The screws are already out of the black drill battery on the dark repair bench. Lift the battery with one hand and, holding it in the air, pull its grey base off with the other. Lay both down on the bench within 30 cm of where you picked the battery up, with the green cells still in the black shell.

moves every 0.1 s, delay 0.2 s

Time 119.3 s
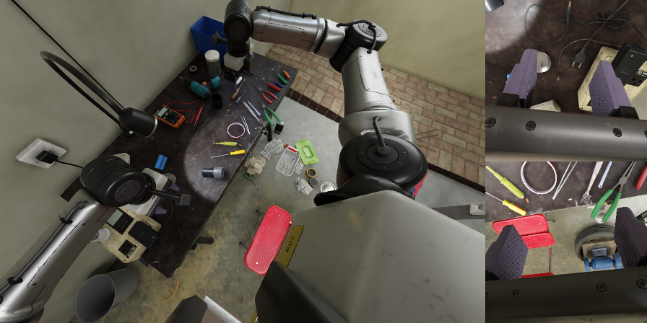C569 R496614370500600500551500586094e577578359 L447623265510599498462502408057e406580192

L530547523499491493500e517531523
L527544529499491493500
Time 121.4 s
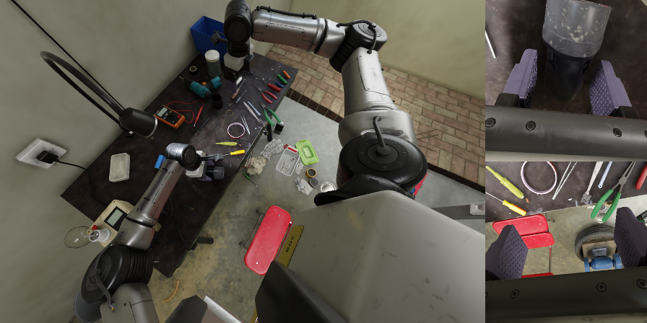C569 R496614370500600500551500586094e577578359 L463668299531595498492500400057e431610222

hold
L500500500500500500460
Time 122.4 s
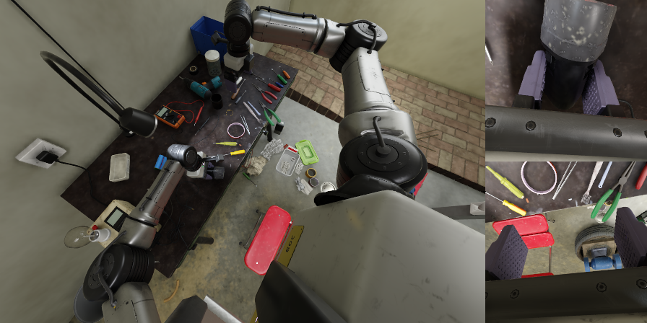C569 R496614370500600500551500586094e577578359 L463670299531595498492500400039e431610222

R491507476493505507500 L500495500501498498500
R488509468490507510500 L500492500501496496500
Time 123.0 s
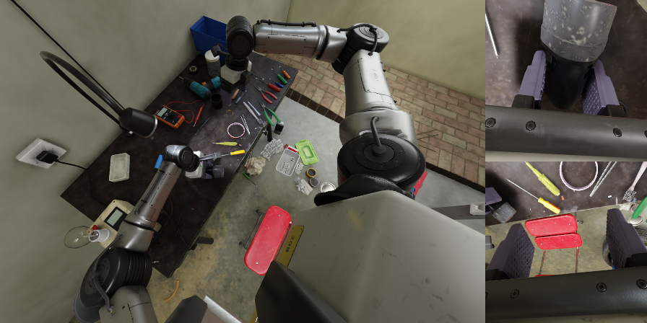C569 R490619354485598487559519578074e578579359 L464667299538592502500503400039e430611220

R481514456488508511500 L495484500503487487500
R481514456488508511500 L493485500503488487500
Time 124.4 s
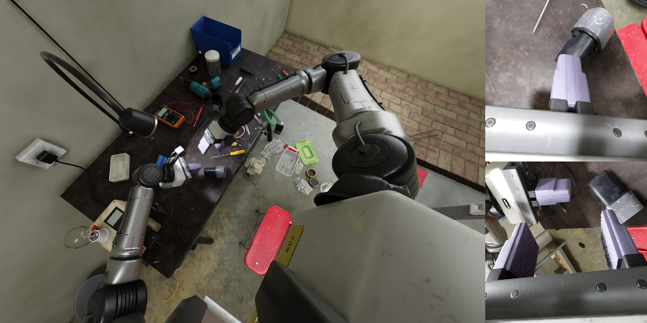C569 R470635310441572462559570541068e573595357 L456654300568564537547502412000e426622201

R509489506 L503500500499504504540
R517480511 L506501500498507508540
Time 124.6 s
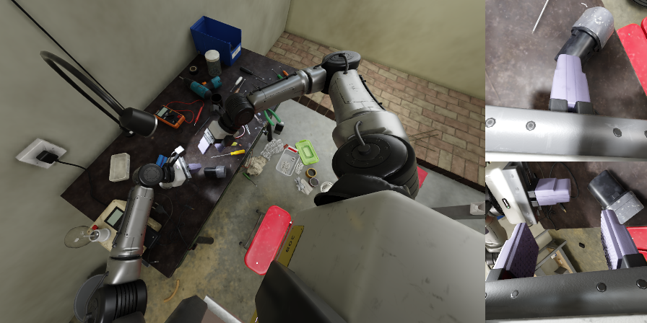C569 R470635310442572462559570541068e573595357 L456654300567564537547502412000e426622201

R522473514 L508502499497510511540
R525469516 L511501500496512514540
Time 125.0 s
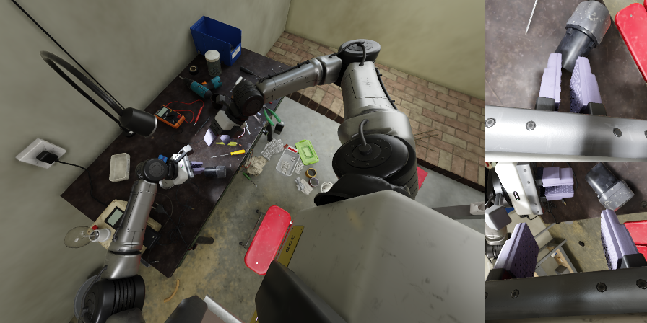C569 R477626315441572463559569541068e580587357 L459655299563573527536504407018e425619204

R513484508 L517500500496512513500
R505493503 L516500500496512513500
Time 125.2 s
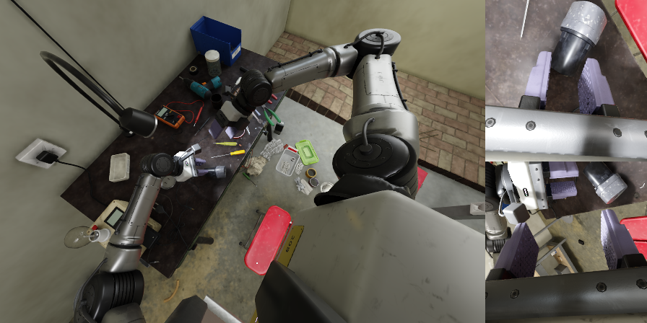C569 R482620318441572463559569541068e587580356 L462655300557580520528504404036e425616208

R501498501 L513500500497512514500
L511500500497512514500
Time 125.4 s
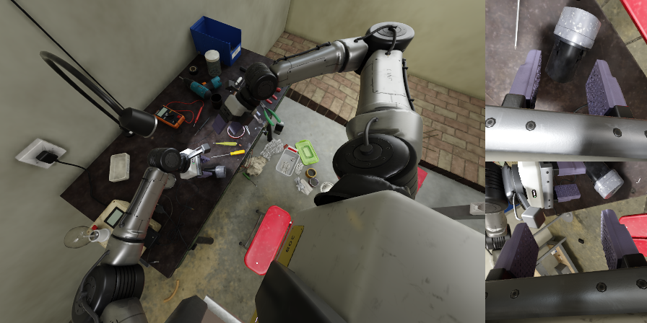C569 R484617319441572463559569541068e590576355 L465655300550585513519504402054e426613212

L508500500496511513500
L506500500497509510500
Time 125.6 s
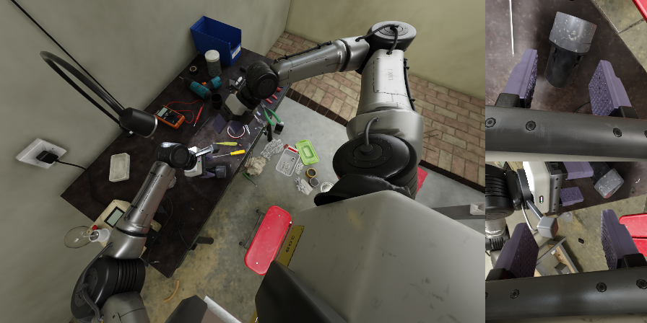C569 R484617319442572463559569541068e591575355 L468655300542590507510503401056e427610216

L503500500498506506500
L501500500499503503500
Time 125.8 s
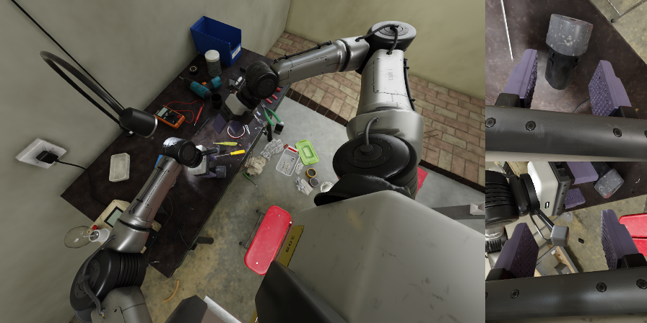C569 R485617320442572463559569541068e591575355 L470655300535594502502501400056e428607220

hold
hold
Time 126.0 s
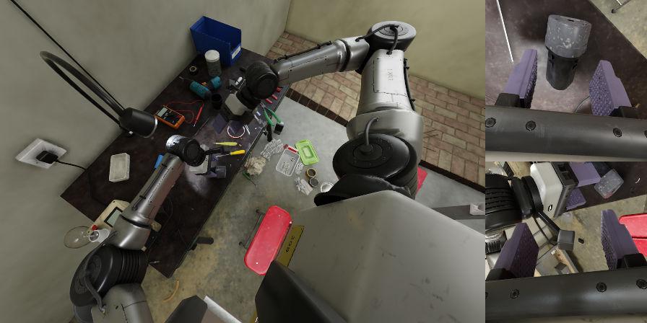C569 R484617320442572463559569541068e591576355 L470655300531595499498500400056e429606222

hold
L496507500
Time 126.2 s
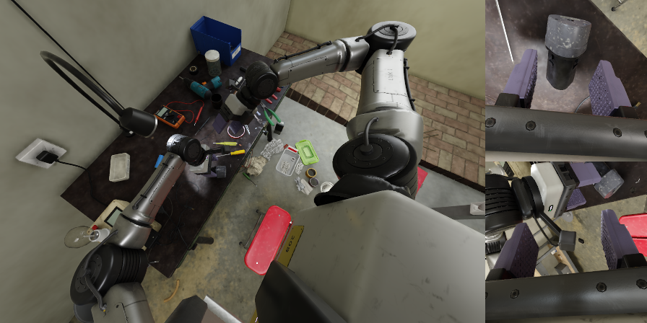C569 R484617320442572463559569541068e591575355 L470655300531595499498500400056e429605223

L493515500
L490526500500499500500
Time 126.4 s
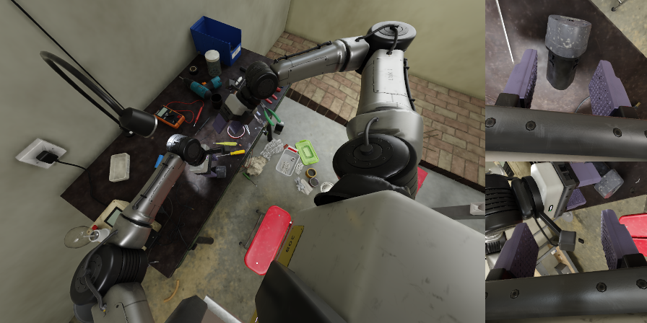C569 R484617320442572462559569541068e591575355 L470655300531595499498500400056e429605223

L490531500e505512497
L493529500e505510499
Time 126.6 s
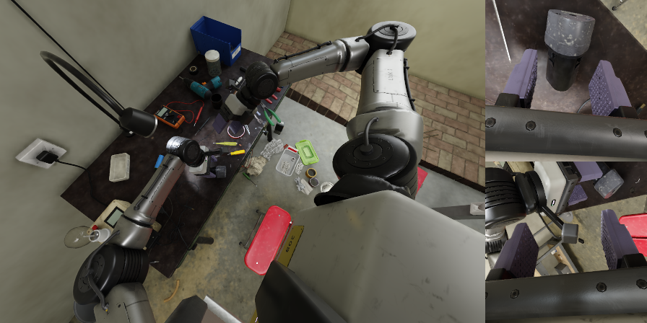C569 R484617319442572462559569541068e591576355 L468659300531595499498500400056e430607223

L497520500500500500460e504506500
L500511500500500500460
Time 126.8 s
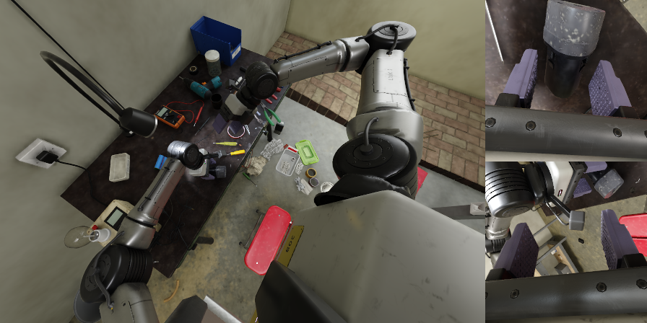C569 R485617319442572463559569541068e591576355 L466666300531595499499500400056e431609222

L500504500501500500460
hold
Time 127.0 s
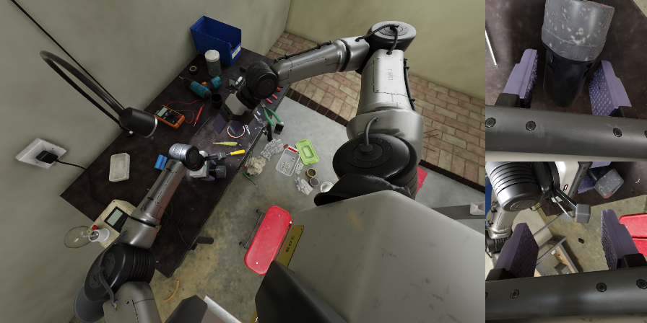C569 R484617320442572462559569541068e591576355 L466669300531595499499500400056e432611222

L499500500500500500460
L500500500500500500461
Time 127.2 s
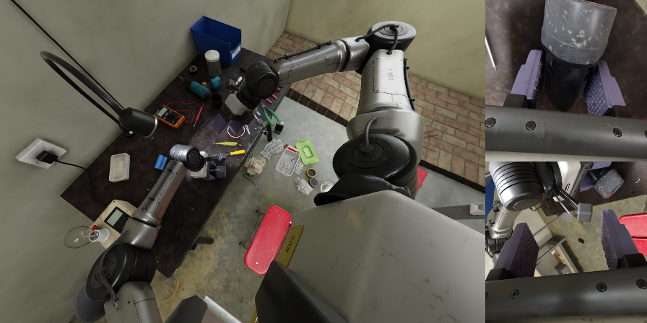C569 R484617320442572463559569541068e591575355 L466670300531595500499500400043e432611222

hold
hold
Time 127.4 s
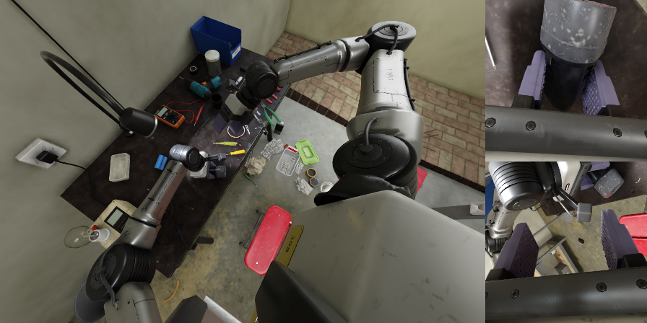C569 R484617320442572462559569541068e591576355 L466670300531595500499500400039e432611222

hold
L500499500
L500497500
L500494500500499498500
L500492501501497496500
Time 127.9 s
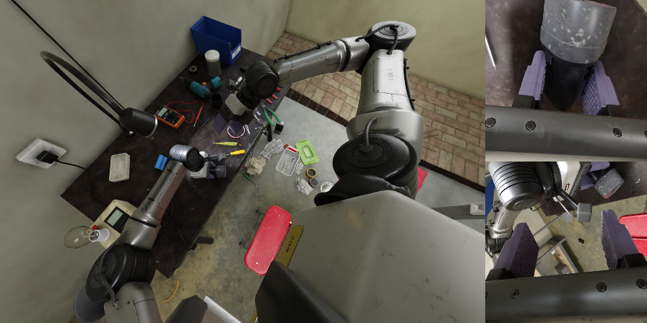C569 R484617320442572462559569541068e591576355 L466670300531595500499501400038e432611222

L500489501502493492500
L499486501503490489500
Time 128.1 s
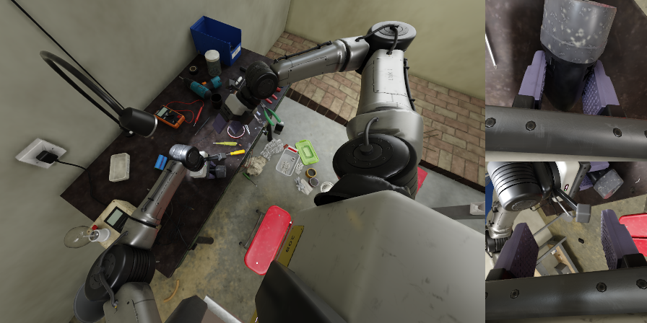C569 R485617320442572462559569541068e591575355 L466669300532595500499501400038e432611222

R498502499 L497484500503489487500
R496504497 L495483500503489487500
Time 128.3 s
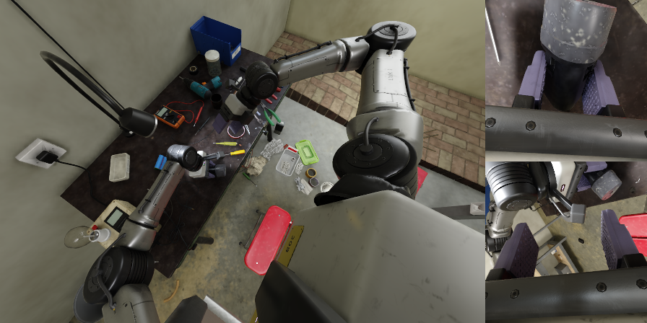C569 R484617320442572462559569541068e591576355 L466667300536593503504502400038e431612220

R493507495499501501500 L493483500503488487500
R491510493 L491484500504488487500
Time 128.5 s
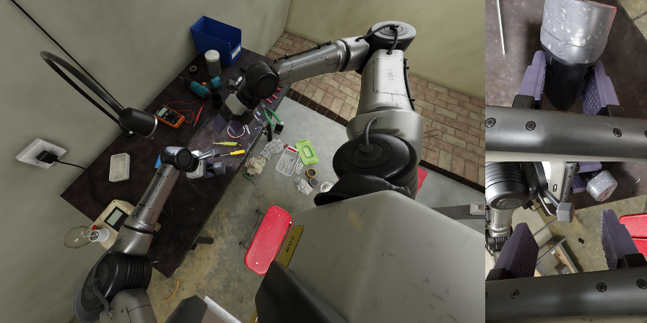C569 R484617319442572463559569541068e591576355 L465664300544590508512503401038e429613217

R487514491499501501500 L490486500504489487500
R484518489499501501500 L489487499504489487500
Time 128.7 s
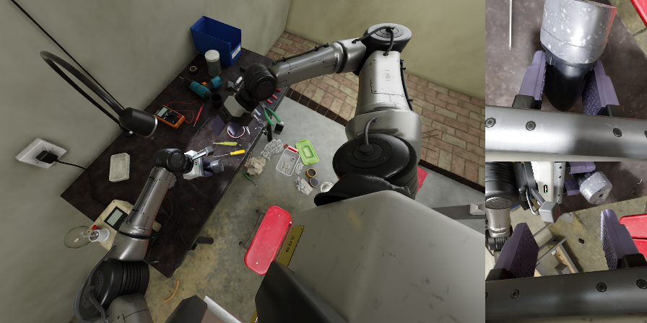C569 R483618318441571462559570540068e589577355 L464660300551585514520504402038e427615213

R482520487498501502500 L489488500504489487500
R481521486 L489491500503489487500
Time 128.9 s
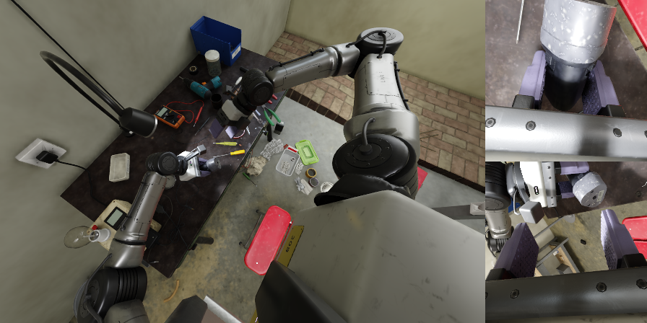C569 R481621317440571462559571539068e586580356 L462657300557579521529504404038e426616209

R482521486499501501500 L491493501503489487500
R483519488499501501500 L493495500503489488500
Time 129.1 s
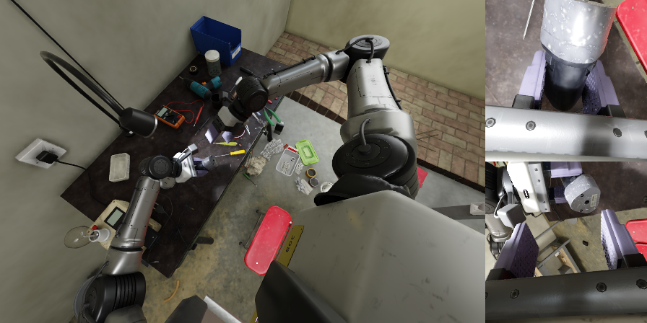C569 R477625314439570462558572538068e582585357 L460655300562573528537504407038e426619206

R486516490499501501500 L495496500503491491500
R489513492499501501500 L497498500502494494500
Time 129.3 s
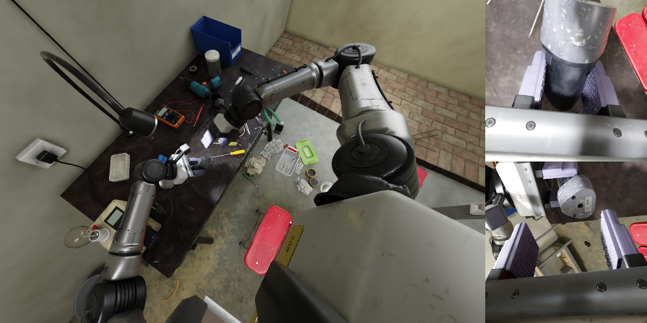C569 R473629311438569461558573537068e578590357 L458653300566567534544502410038e426621203

R492509495499501501500
R495505497 L500499501
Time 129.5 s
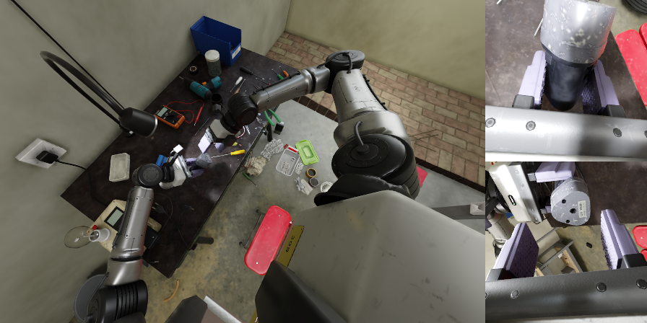C569 R470633309438568461558573536068e574595357 L457653300568561540551501414038e426623200

hold
R499501500
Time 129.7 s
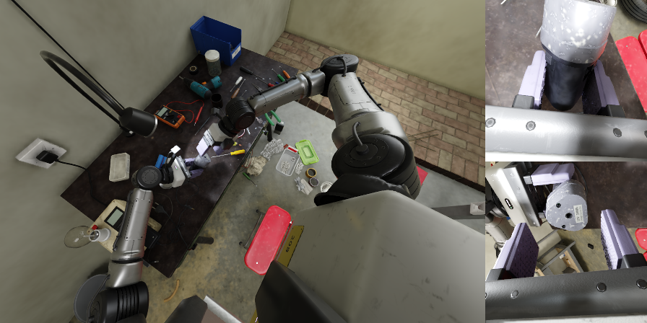C569 R468635308437567461557574535068e573597356 L456652300569559542552500415038e427624199

hold
hold
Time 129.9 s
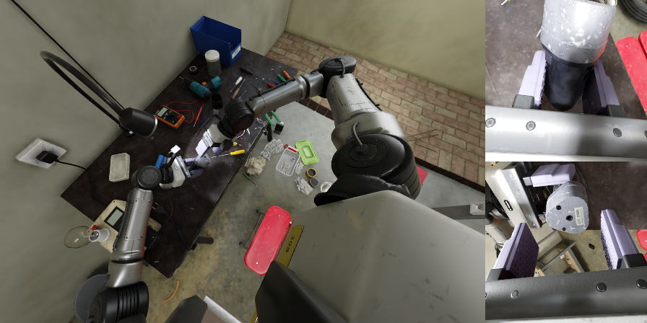C569 R467636307437567461557574535068e572598356 L456652300569559542552500415038e427624199

R497503498
R493508495
